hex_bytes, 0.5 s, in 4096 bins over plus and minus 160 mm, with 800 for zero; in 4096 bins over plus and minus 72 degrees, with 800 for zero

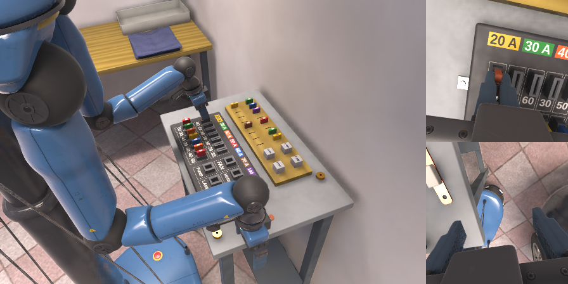R 43 739 388, 0 100 0, 34 0 -94, 94. L -85 741 939, 21 98 8, 34 1 -94, 8. Base. Camera 806, -5 69 73, 100 7 0

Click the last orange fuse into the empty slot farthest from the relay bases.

8008008008008008000008277FE74F7F97FB802CE4800800800
